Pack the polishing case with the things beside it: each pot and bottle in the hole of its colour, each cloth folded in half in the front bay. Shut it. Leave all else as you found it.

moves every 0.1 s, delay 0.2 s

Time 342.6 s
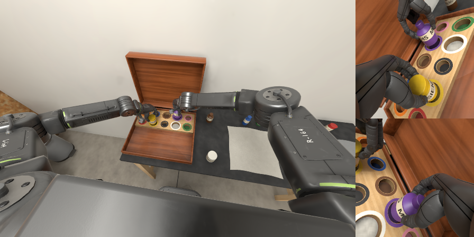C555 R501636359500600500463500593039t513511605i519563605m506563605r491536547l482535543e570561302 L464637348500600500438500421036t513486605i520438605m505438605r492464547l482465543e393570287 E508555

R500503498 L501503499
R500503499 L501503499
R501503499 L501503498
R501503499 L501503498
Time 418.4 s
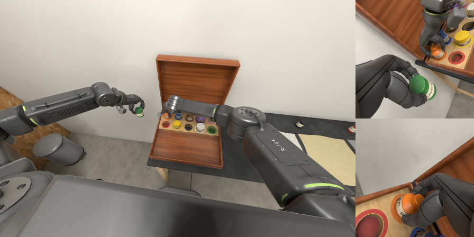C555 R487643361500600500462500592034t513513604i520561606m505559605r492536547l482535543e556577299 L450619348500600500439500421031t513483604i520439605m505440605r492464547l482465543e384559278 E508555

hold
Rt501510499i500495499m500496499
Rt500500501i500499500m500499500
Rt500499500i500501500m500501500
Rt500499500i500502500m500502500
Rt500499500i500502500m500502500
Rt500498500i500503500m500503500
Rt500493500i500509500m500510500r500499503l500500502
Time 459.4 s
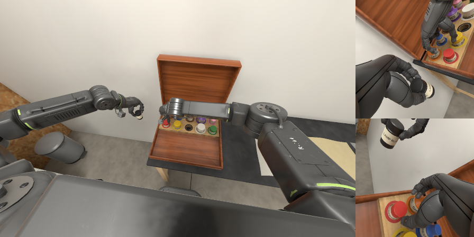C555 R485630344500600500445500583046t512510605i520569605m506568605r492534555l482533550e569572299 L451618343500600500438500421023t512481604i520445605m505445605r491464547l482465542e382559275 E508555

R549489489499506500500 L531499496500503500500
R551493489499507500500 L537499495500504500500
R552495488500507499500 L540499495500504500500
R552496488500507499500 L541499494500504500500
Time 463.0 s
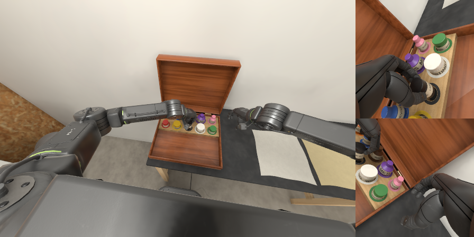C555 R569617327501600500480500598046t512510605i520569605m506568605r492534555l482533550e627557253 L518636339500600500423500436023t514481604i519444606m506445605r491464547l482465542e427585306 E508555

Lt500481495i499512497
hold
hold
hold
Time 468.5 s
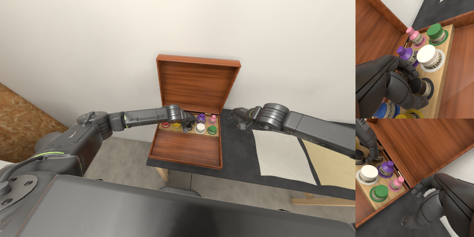C555 R568617327501600500480500598046t512510605i520569605m506568605r492534555l482533550e626557253 L518644339500600500423500436042t513488605i519433605m506434606r492466555l482467550e428588304 E508555

L498453500500499500500
L492448503500494500500e491477510
L485452507500488500500
R497500501500501500500 L478465510500482500500
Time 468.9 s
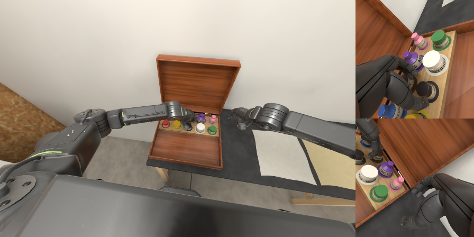C555 R568617327500600500480500598048t512509605i520570605m506570605r492534555l482533550e626557253 L518636339500600500423500436048t513491605i520430605m506430606r492466555l482467550e427585305 E508555

R494500503500502500500 L475478512500479500500
R489500507500504500500 L473487513500477500500
R484501510500506500500 L473492513500477500500
R481501513500508500500 L472494514500477500500
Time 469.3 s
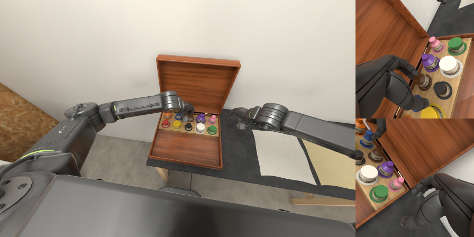C555 R568617328500600500481500598048t512509605i520570605m506570605r492534555l482533550e626557254 L512624342500600500434500425049t513491605i519430605m506430606r492466555l482467550e423580307 E508555

R479502514500509500500 L472495513500477500500e491493499
R479502515500509500500 L472495513500477500500e491487502
R479502514500508500500 L472495513501477500500e491482504
R479501514500508500500 L475495512501479500500e493481505
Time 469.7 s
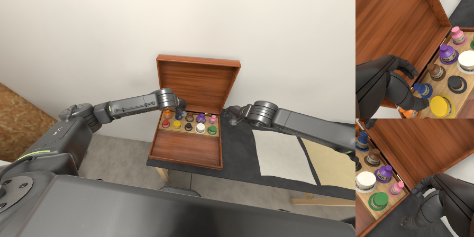C555 R563618331500600500488500599048t512509605i520570605m506570605r492534555l482533550e623559260 L504621347500600500454500411049t513491605i519430605m506430606r492466555l482467550e420580305 E508555

R479501514500509500500 L477495511500481500500e494482505
R479501514500509500500 L482496508500485501500e497485505
R480501514501509500500 L487497506500489501500e498487505
R480501514501509500500 Le500491504
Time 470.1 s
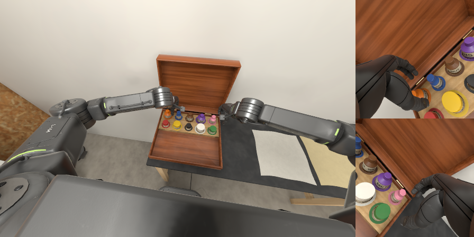C555 R557619336500600499497501600048t512509605i520570605m506570605r492534555l482533550e618562268 L496620351501600500476500403049t513491605i519430605m506430606r492466555l482467550e417574306 E508555

R480501514501508500500 L496499501500497500500
R481501513500508500500e480501523
R482501512500507500500e481497522
R486501509500506500500e485494518 L500499499
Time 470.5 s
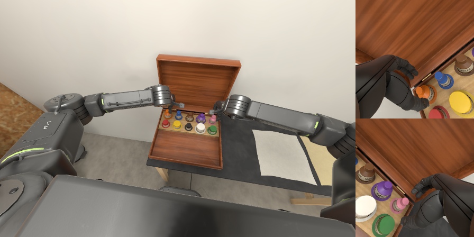C555 R551619341500600500507500600048t512509605i520570605m506570605r492534555l482533550e612564276 L493619352500600500486500401049t513491605i519430605m506430606r492466555l482467550e416571307 E508555

R490501506e489494513
Re493495508
hold
hold
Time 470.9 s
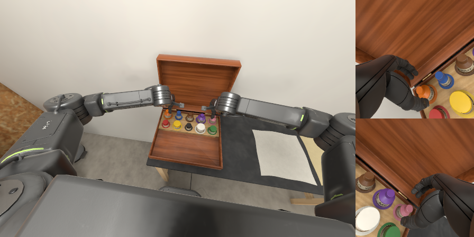C555 R546619344500600499514501599048t512509605i520570605m506570605r492534555l482533550e607563282 L493619352500600500486500401049t513491605i519430605m506430606r492466555l482467550e416571307 E508555

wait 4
R501499499
hold
hold
hold
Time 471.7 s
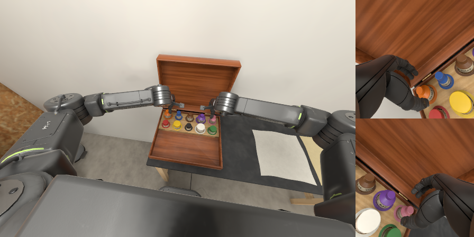C555 R545620345500600499514501599048t512509605i520570605m506570605r492534555l482533550e607562282 L493620352500600500486500401049t513491605i519430605m506430606r492466555l482467550e416571307 E508555

hold
B500498500
B498493500
B495485500
B493477500
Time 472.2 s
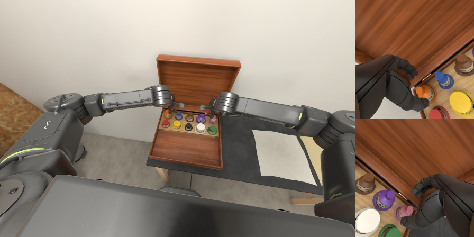C555 R546620345500600499514501599048t512509605i520570605m506570605r492534555l482533550e607562282 L493620352500600500486500401049t513491605i519430605m506430606r492466555l482467550e417571307 E508555

B491469499
B489462499
B486455499
B485449499
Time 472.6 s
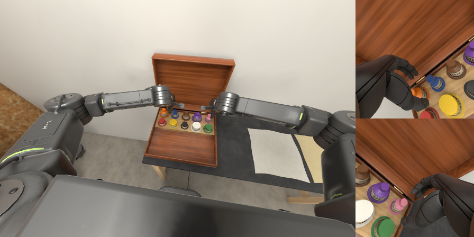C555 R546620344500600499514501599048t512509605i520570605m506570605r492534555l482533550e608562282 L494620352500600500486500401049t513491605i519430605m506430606r492466555l482467550e418571307 E508555

B483443499
B482439499
B480435499
B480432498
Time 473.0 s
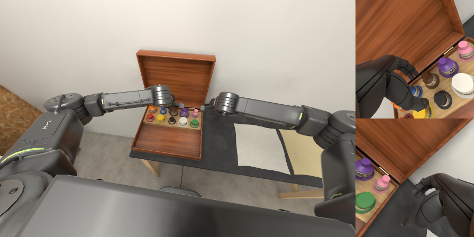C555 R546620344500600499514501599048t512509605i520570605m506570605r492534555l482533550e608562282 L493620352500600500486500401049t513491605i519430605m506430606r492466555l482467550e417571307 E508555

B479429498
B479428499
B478428499
B479430499
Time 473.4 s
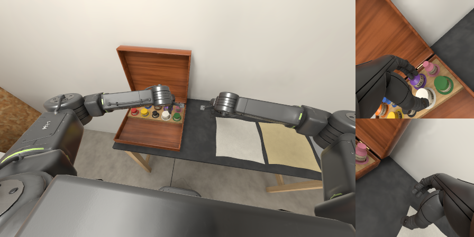C555 R546620345500600499514501599048t512509605i520570605m506570605r492534555l482533550e607562282 L493620352500600500486500401049t513491605i519430605m506430606r492466555l482467550e417571307 E508555

B479431498
B480434499
B481437499
B483442499
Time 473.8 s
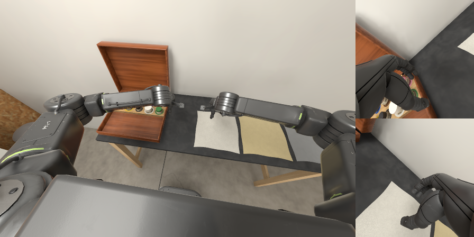C555 R546620345500600500514500599048t512509605i520570605m506570605r492534555l482533550e606562283 L493620352500600500486500401049t513491605i519430605m506430606r492466555l482467550e416571307 E508555

B484446499
B486452499
B488459499
B490466499
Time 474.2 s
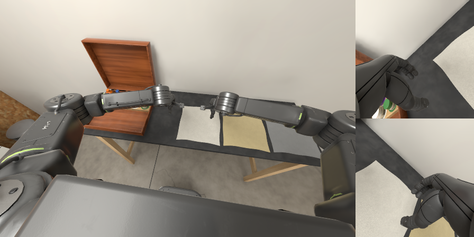C555 R545620345500600500514501599048t512509605i520570605m506570605r492534555l482533550e606562283 L493620353500600500486500401049t513491605i519430605m506430606r492466555l482467550e416571308 E508555

B492474499
B494482500
B497490500
hold
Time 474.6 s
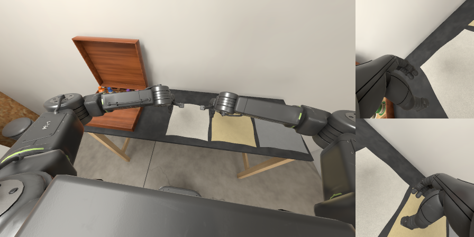C555 R545620345500600500514501599048t512509605i520570605m506570605r492534555l482533550e606562283 L493620353500600500486500401049t513491605i519430605m506430606r492466555l482467550e415571308 E508555

hold
hold
hold
hold
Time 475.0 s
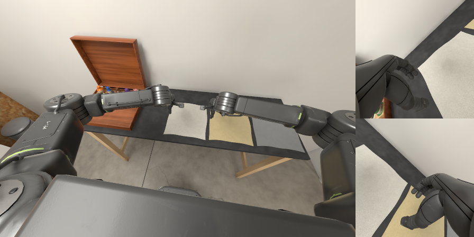C555 R545620345500600499514501599048t512509605i520570605m506570605r492534555l482533550e606562283 L493620353500600500486500401049t513491605i519430605m506430606r492466555l482467550e416571307 E508555

hold
hold
hold
R499503501 L499503501
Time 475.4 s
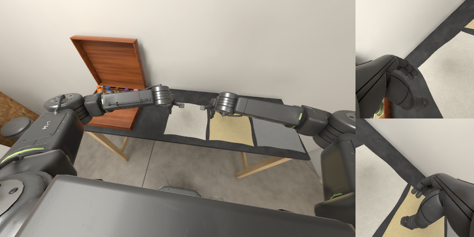C555 R546620345500600500514501599048t512509605i520570605m506570605r492534555l482533550e607562282 L493620352500600500486500401049t513491605i519430605m506430606r492466555l482467550e416571307 E508555

R499508503 L499508503e502497502
R499517507 L499517508e503496503
R498525511500501500500 L499525513500501500500e506500503
R497531514 L498531517e508506502
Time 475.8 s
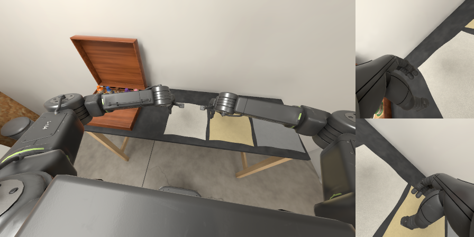C555 R546621345500600500514501599048t512509605i520570605m506570605r492534555l482533550e607562282 L493620353500600500486500401049t513491605i519430605m506430606r492466555l482467550e417571307 E508555

R496534516 L498534518
R496535516501501500500 L497535517500501500500
R497535515 L497535516
R498536513 L498536514
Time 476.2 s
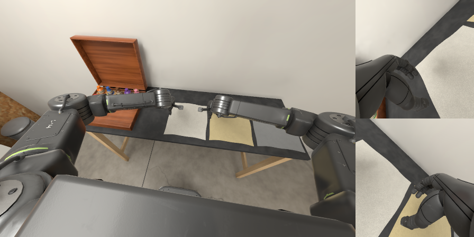C555 R545629349500600499515501599048t512509605i520570605m506570605r492534555l482533550e603567284 L493629357500600500485500401049t513491605i520430605m506430606r492466555l482467550e418572308 E508555

R498536510 L498536512
R499535506 L499535507501501500500
R499531503 L499531504
R500526501 L499526501
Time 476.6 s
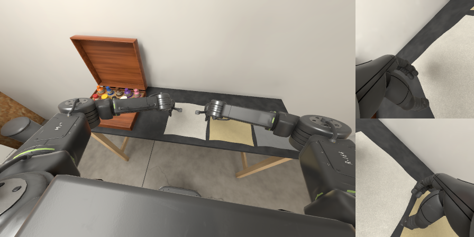C555 R544641354500600500516501599048t512509605i520570605m506570605r492534555l482533550e598572286 L492640363500600499484499401049t513491605i519430605m506430606r492466555l482467550e422576308 E508555

R500521499 L499521499
R500515499 L500515499
R500510499 L500510499
hold
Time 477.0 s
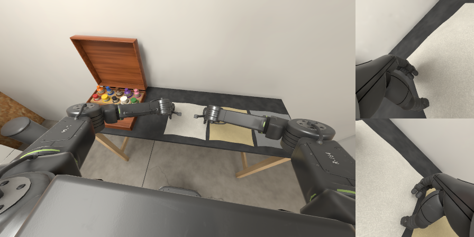C555 R544650355500600500516500599048t512509605i520570605m506570605r492534555l482533550e595577286 L492650364500600500483500401049t513491605i519430605m506430606r492466555l482467550e424581306 E508555

L500502499
hold
hold
hold
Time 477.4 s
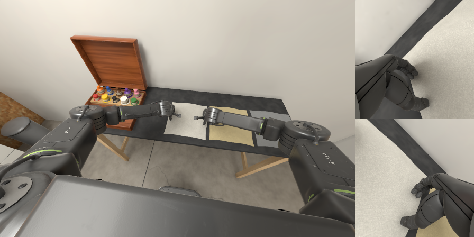C555 R544652355500600500516500599048t512509605i520570605m506570605r492534555l482533550e594578286 L492652364500600500483500401049t513491605i519430605m506430606r492466555l482467550e425582306 E508555

hold
hold
L501499499
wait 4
R500500499 L500500499
R500501499 L500501499
R500503499 L500502499
R500503499 L500503499
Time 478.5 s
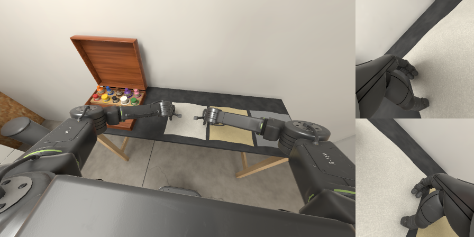C555 R544652355500600500516500599048t512509605i520570605m506570605r492534555l482533550e594578286 L492652364500600500483500401049t513491605i519430605m506430606r492466555l482467550e425582306 E508555

R500503499 L500503499
R500503499 L500503499
hold
hold
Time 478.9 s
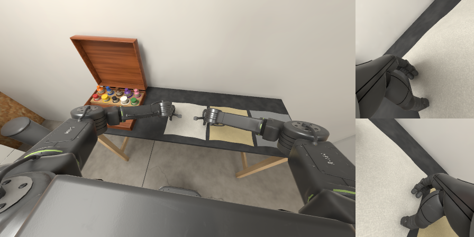C555 R544653355500600500516500599049t512509605i520570605m506570605r492534555l482533550e593579286 L492653364500600500483500401049t513491605i519430605m506430605r492466555l482467550e426583306 E508555

Rt501499500m499501500
hold
Lm499499500
Rm500501501
R500502498500501500500i501500500
hold
L499502499
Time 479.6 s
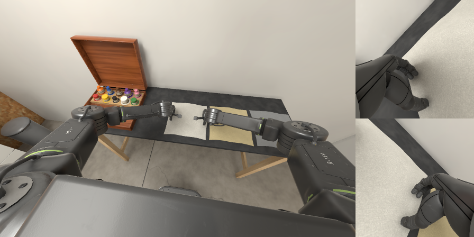C555 R544653356500600500516500599049t512509605i519570605m505570605r492534555l482533550e593579287 L492653364500600500483500401049t512491604i519430605m505430605r492466555l482467550e426583306 E508555

Rt502498500
Rt501502500i500497500m500498501 Lt501497500i500503500m500502501
Rt501504500i500495500m500495500 Lt500495500i500505500m500505500
Rt501505500i500495500
Ri500495500 Lt500495500i500505500m500505500
Ri500495500m500499500 Li500505500m500505500
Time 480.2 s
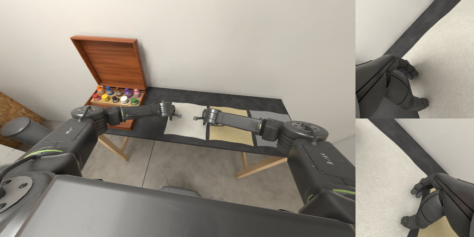C555 R544653356500600501516499599046t512510605i520568605m505570605r492534555l482533550e593579287 L492653364500600500483500401047t512491604i519433605m505430605r492466555l482467550e426583306 E508555

Rt500505500i500495500
R500502499i500495500 Lt500495500i500504500m500505500
Ri500495500m500499500 Li500504500m500505500
Rt500505500i500495500m500499500 Li500504500
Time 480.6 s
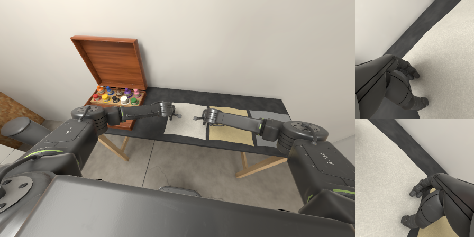C555 R544653356500600500516500599042t512511605i520562605m506570605r492534555l482533550e593579287 L492653364500600500483500401042t512490605i519438605m505432605r492466555l482467550e426583306 E508555

Ri500494500 Lt501500500i500504500m500502500
Rt501505500 Li500504500m500501500
Rt501506500i499497500 Li500504500
Rt500505500i499499499m500501500 L499502498i500505500
